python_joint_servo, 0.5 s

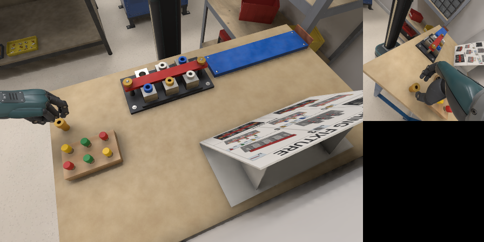R joints 65 82 -73 68 124 -97 -115, 391 -502 928, 0 1 -100, -17 99 1, 37, tips 15 21 125, 24 72 125, 6 73 126, -10 40 66, -21 39 60. Torso joints 698. Base. Camera 757 -259 1386, -43 17 -89, 37 93 0
arm.servo_j([1.130, 1.437, -1.280, 1.192, 2.160, -1.689, -2.008])
arm.gripper.move(0.037)
arm.move_thumb(0.015, 0.021, 0.125)
arm.move_index(0.024, 0.072, 0.125)
arm.move_middle(0.006, 0.073, 0.126)
arm.move_ring(-0.010, 0.040, 0.066)
arm.move_little(-0.021, 0.039, 0.060)
torso.move(0.698)
base.move(0.000, 0.000, 0.000)

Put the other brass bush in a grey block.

arm.servo_j([1.115, 1.431, -1.285, 1.183, 2.157, -1.675, -2.032])
arm.move_index(0.024, 0.073, 0.125)
arm.move_ring(-0.010, 0.041, 0.065)
